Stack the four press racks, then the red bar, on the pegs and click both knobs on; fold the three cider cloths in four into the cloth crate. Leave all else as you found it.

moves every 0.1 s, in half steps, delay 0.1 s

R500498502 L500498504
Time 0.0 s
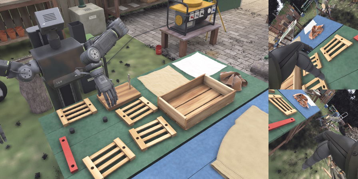C537 R352672406500600500560500420081t513490603i518589604m503590605r489590602l476588586e285618476 L461661440500600500441500580081t513510603i518411604m503410605r489410602l476412586e475614530

B500505500
B500517500
R504496506 B500532500
B500545500
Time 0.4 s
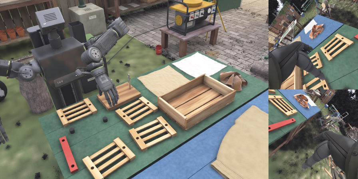C537 R357673410501600501560500420081t513490603i518589604m503590605r489590602l476588586e290618481 L465661443501600501441500581081t513510603i518411604m503410605r489410602l476412586e481614535

B500553500
L504500504 B500556500
B500552500
B500542500
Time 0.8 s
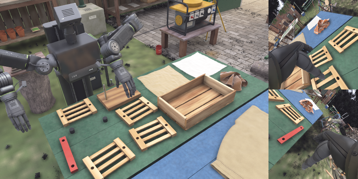C537 R377672425500600500560500420081t513490603i518589604m503590605r489590602l476588586e309618494 L486661458500600500441500580081t513510603i518411604m503410605r489410602l476412586e499614548

B500528500
B500513500
hold
hold
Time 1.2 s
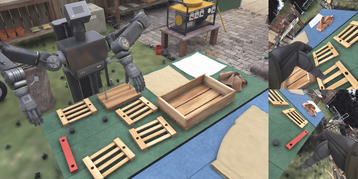C537 R383672429500600500560500420081t513490603i518589604m503590605r489590602l476588586e315618499 L492661463500600500441500580081t513510603i518411604m503410605r489410602l476412586e505614553

hold
hold
hold
L519496517
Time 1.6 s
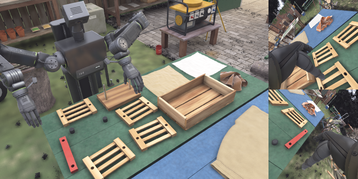C537 R382672429500600500560500420081t513490603i518589604m503590605r489590602l476588586e315618499 L491661462500600500441500580081t513510603i518411604m503410605r489410602l476412586e505614553

L535494530
L560490549
L575488564
L587486572
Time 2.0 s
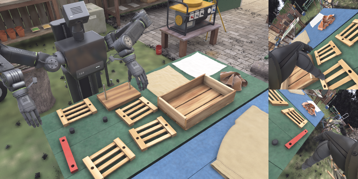C537 R382672429500600500560500420081t513490603i518589604m503590605r489590602l476588586e315618499 L500659469501600500441500580081t513510603i518411604m503410605r489410602l476412586e511615560

L589486574
L587486574e540512582
L584488576
L582490576500500500500
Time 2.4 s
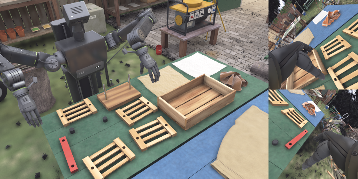C537 R382672429500600500560500420081t513490603i518589604m503590605r489590602l476588586e315618499 L515657481500600500441500581081t513510603i518411604m503410605r489410602l476412586e519617575

L584492578
L584494578
L582496578500498500500
L580498578500494500500e517528571
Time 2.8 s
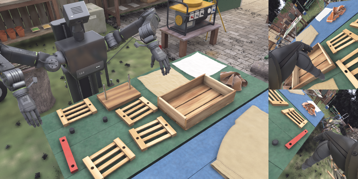C537 R383672429500600500560500420081t513490603i518589604m503590605r489590602l476588586e315618499 L529656494500600500441500580081t513510603i518411604m503410605r489410602l476412586e524622589

L576498580500492500500e513526569
L574498582500490500500e509528568
L572500586500490500500e507530568
L570500589500488500500e505534566
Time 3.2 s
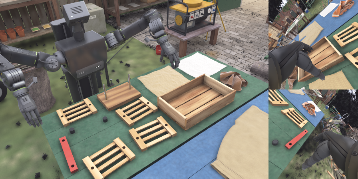C537 R383672429500600500560500420081t513490603i518589604m503590605r489590602l476588586e315618499 L543656508500600499437500577081t513510603i518411604m503410605r489410602l476412586e526627601

L568500591502488500500
L564498595502488500500
L559500597502488500500
L557498599500488498500
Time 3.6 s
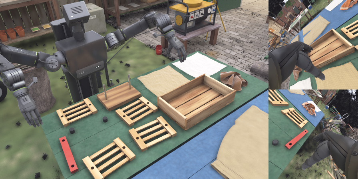C537 R383672429500600500560500420081t513490603i518589604m503590605r489590602l476588586e315618499 L554656524499600499431500573081t513510603i518411604m503410605r489410602l476412586e526635613

L555500599500488498500
L550500592500490500500
L542500580502490500500e488526543
L531500564502492500500e488514533
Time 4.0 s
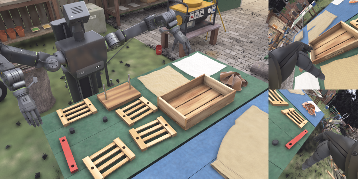C537 R383672429500600500560500420081t513490603i518589604m503590605r489590602l476588586e315618499 L563656540500600499427500568081t513510603i518411604m503410605r489410602l476412586e525642623

L522498547e489504525
L511498529
hold
hold
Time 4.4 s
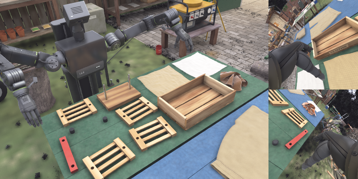C537 R383672429500600500560500420081t513490603i518589604m503590605r489590602l476588586e315618499 L566656546500600499425500566081t513510603i518411604m503410605r489410602l476412586e524643626

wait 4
L498498502
hold
hold
L498498502
R498500502502502496500
R500504504504504490500e488518497
R504508506509508482500e478536493
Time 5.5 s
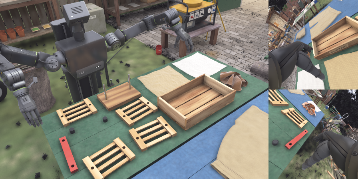C537 R383672429501600501559500419081t513490603i518589604m503590605r489590602l476588586e314619499 L566656546500600500425500566081t513510603i518411604m503410605r489410602l476412586e524643626

R508512508513510475500e473554489
R518516509518512469500e469570484
R531518514522512463500e471586477
R549518518526508457500e478600465
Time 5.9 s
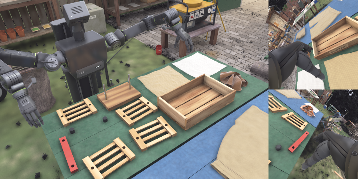C537 R385674430517598508554498416081t513490603i518589604m503590605r489590602l476588586e309630496 L566656546500600500425500566081t513510603i518411604m503410605r489410602l476412586e524643626

R573514526530504453500e488608453
R597506533534498454500e505612438
R620496544536492456500e528610421
R641482557538484460500e550600410
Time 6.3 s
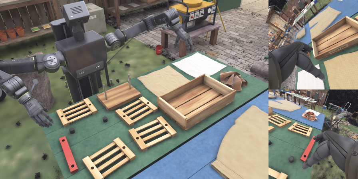C537 R399676435543587525552500414081t513490603i518589604m503590605r489590602l476588586e309649487 L566656546500600500425500566081t513510603i518411604m503410605r489410602l476412586e524643626

R661466576536476468500e577580400 Le498500500
R670450596533470476500e599556393
R671436616525464487500e623520392 L498498502e500496498
R664430636516462497500e639484401 Le498496502
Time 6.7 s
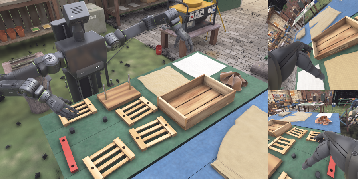C537 R427670449552570549564507424081t513490603i518589604m503590605r489590602l476588586e324660469 L566656546500600500425500566081t513510603i518411604m503410605r489410602l476412586e524643626

R649430653508462508500e648446415
R628438662497466520500e651412435
R604452663487472527500e648386461
R583468654474480533500e641362491
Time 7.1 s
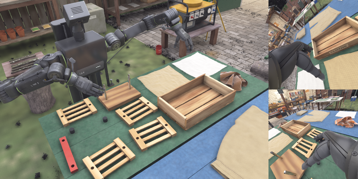C537 R452659476534571562579514440081t513490603i518589604m503590605r489590602l476588586e350648456 L566656546500600500425500566081t513510603i518411604m503410605r489410602l476412586e523643626

R562486637466490536500e627350518
R543500614458500536500e612346545
R526510587454508534500e593352567
R515514561453514530500e576362584
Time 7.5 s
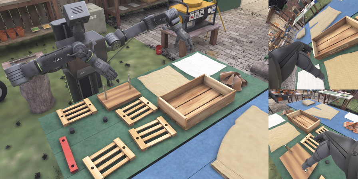C537 R463657498514587547578520441081t513490603i518589604m503590605r489590602l476588586e371622462 L566656546500600500425500566081t513510603i518411604m503410605r489410602l476412586e523643626

R506514536453518524500e562376593
R501512518453520520500e550394594
R496510506455522514500e540414592
R494506496461520510500e530432582
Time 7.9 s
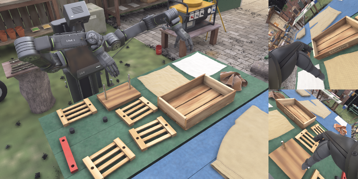C537 R464660504503598520569512428081t513490603i518589604m503590605r489590602l476588586e380602478 L566656546500600500425500566081t513510603i518411604m503410605r489410602l476412586e523643626

R494502492470518507500
R494498492478512505500e516466551
R494498494486508503500e508480534
hold
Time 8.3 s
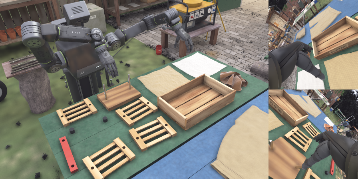C537 R463661502500600502561502421081t513490603i518589604m503590605r489590602l476588586e383595487 L566656546500600500425500566081t513510603i518411604m503410605r489410602l476412586e523643626

hold
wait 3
R496498502
R494498502
hold
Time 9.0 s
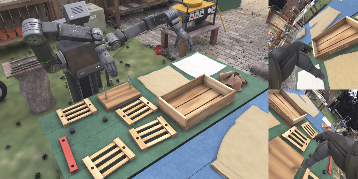C537 R463661502499600500560500420081t513490603i518589604m503590605r489590602l476588586e383595488 L566656546500600500425500566081t513510603i518411604m503410605r489410602l476412586e523643626

hold
hold
R502502496t500501500r500498500l500499501
R506506492t500510503i500495502m500497501r500495500l500497502
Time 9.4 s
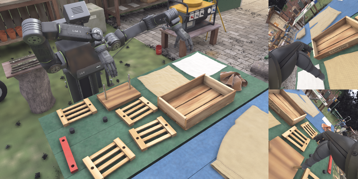C537 R463661502499600500560500420081t513490603i518589604m503590605r489590602l476588586e383595488 L566656546500600500425500566081t513510603i518411604m503410605r489410602l476412586e523643626

R513512487t500502501i500498501m500498500r500498500l500499501
R519516481500500498500t500505501i500495501m500495500r500495500l500497502
R521520479i500496500r500496500l500496502
R521520479t500504500i500497500m500496500r500495500
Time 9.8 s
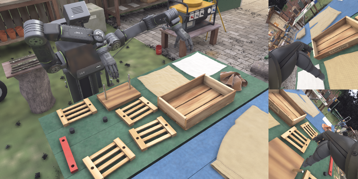C537 R466664499500600500560500420075t513496605i518582606m503585605r490584602l476584588e386597486 L566656546500600500425500566081t513510603i518411604m503410605r489410602l476412586e523643626

R519518481t500503500i500501499m500495500r500496500l500497502
R517514485t500503500r500496500
R513510489t500502500m500495500l500497501
R508508490t500503500i500504499m500499500r500499500l500499500
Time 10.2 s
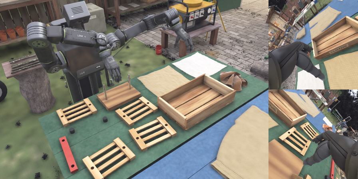C537 R470666496500600500560500420068t513499605i517579607m503580605r490579602l477579590e389598485 L566656546500600500425500566081t513510603i518411604m503410605r489410602l476412586e523643626

Rt501520500i500496501m500495500
Rt500500499i500506499m500499500l500502499
Rt500497499i500503498
Ri500504498
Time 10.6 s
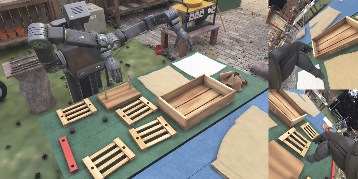C537 R471667495500600500560500420061t513505605i517581607m503578605r490579602l477577591e389599485 L566656546500600500425500566081t513510603i518411604m503410605r489410602l476412586e523643626

Ri500502499
Rt500498500i500503498
R506504494r500499500
R521512483t500503501i500507499m500499500
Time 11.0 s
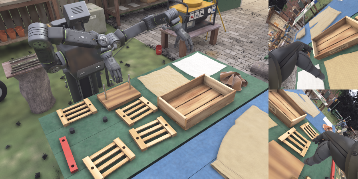C537 R471667495500600500560500420065t513501604i517579607m503578605r490579602l478577591e390599485 L566656546500600500425500566081t513510603i518411604m503410605r489410602l476412586e523643626

R539526470t501517500i501500500m500496500l499502499e540516496
R556542457t500501500i500502499m500499500r500499500
R562556453i500498499r500499500l499501500e563542479
R560566453m500501500e562560465
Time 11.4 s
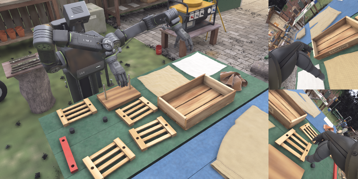C537 R480674488500600501560501420060t513506605i517581606m503576605r490578602l477576591e398603483 L566656546500600500425500566081t513510603i518411604m503410605r489410602l476412586e523643626

R550572458i500498499e558564465
R540580462i500496500e550572462
R531582469l500501500e544572464
R523578475e538570468
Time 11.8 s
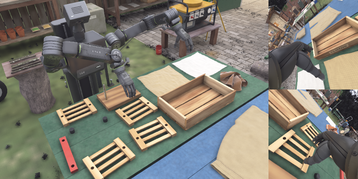C537 R488687482500600501560501420062t513502604i517577605m503577605r490577602l477578591e407615476 L566656546500600500425500566081t513510603i518411604m503410605r489410602l476412586e523643626

R515568483e528566469
R509556488e521556475
R504538494e515540485
Re508520492
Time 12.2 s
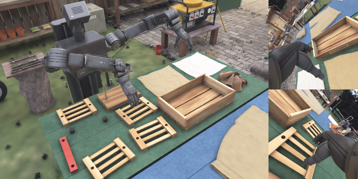C537 R491697479500600501560500420062t513502604i517577606m503577605r490577602l477577591e410624472 L566656546500600500425500566081t513510603i518411604m503410605r489410602l476412586e523643626

R498506500
hold
hold
R510514504
R521530511
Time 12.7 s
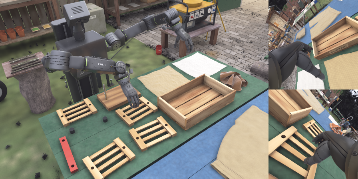C537 R491698479500600500560500420062t513502604i517576606m503577605r490577602l477577591e411625472 L566656546500600500425500566081t513510603i518411604m503410605r489410602l476412586e523643626

R525544511
R520548509
R508552506e524542497
R500550502e515550489
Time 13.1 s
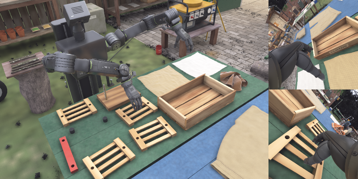C537 R495706481500600500560500420062t513502604i517576606m503577605r490577602l477577591e416631472 L566656546500600500425500566081t513510603i518411604m503410605r489410602l476412586e523643626

R498536502e507540488
R498518500
hold
hold
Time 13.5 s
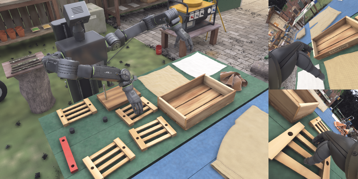C537 R495712481500600500560500420062t513502604i517576606m503577605r490577602l477577591e417636471 L566656546500600500425500566081t513510603i518411604m503410605r489410602l476412586e523643626

hold
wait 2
R498502500
R498504500
R496506500
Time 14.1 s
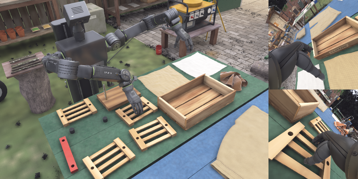C537 R495712481500600500560500420062t513502604i517576606m503577605r490577602l477577591e417636471 L566656546500600500425500566081t513510603i518411604m503410605r489410602l476412586e523643626

R496506500
R496506502
R498506502
R498504502
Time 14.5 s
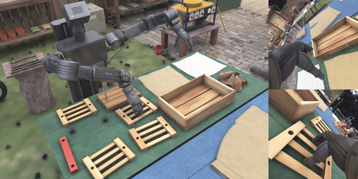C537 R495714481500600500560500420062t513502604i517576606m503577605r490577602l477577591e418637471 L566656546500600500425500566081t513510603i518411604m503410605r489410602l476412586e523643626

R498504500
R498504500
R498506500
R498506500
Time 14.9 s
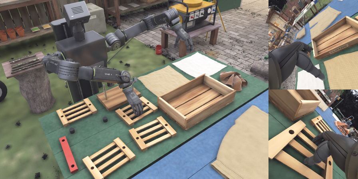C537 R495715481500600500560500420062t513502604i517576606m503577605r490577602l477577591e418638471 L566656546500600500425500566081t513510603i518411604m503410605r489410602l476412586e523643626

R498506500
R498506500
R496506500
R496506500
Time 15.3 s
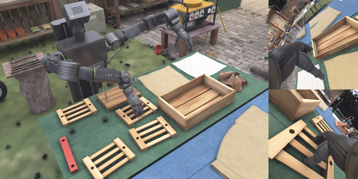C537 R495715481501600500560500420062t513502604i517576606m503576605r490577602l477577591e418638471 L566656546500600500425500566081t513510603i518411604m503410605r489410602l476412586e523643626

R498498500
hold
hold
hold
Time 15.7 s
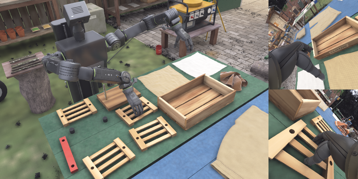C537 R495715481500600500560500420061t513502604i517576606m503576605r490577602l477577591e418638471 L566656546500600500425500566081t513510603i518411604m503410605r489410602l476412586e523643626

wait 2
R496500500500502500500t500505500i500496500m500495500r500495500l500495501
Rt500511500i500491500m500490500r500489500l500490501
Rt500504500i500498500m500496500r500494500l500496500
R496498502t500510500i500496500m500498500r500496500l500499499
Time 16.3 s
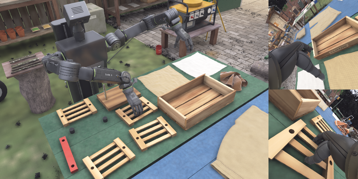C537 R495715481500600500559500419053t513506604i517572606m503571606r490571602l477569593e418638471 L566656546500600500425500566081t513510603i518411604m503410605r489410602l476412586e523643626

Rt501526497i500491500m500496499
Rt503539491i500482498m500491498r500496500
R498498500m500490498
Rt502537489i500479496m500487497l500497500
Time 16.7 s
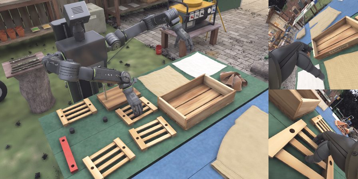C537 R495715481500600500559500419050t513509605i517572606m503572605r489572602l477571592e418638471 L566656546500600500425500566081t513510603i518411604m503410605r489410602l476412586e523643626

hold
Ri500479497r500494499
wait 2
R498490500
R498484500
R498478500
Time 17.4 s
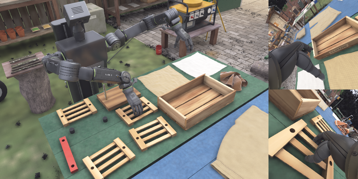C537 R495715481500600500559500419050t513509605i518572605m503572605r489572602l477568592e418638471 L566656546500600500425500566081t513510603i518411604m503410605r489410602l476412586e523643626

R496476502
R496474502
R496476502
R498482500
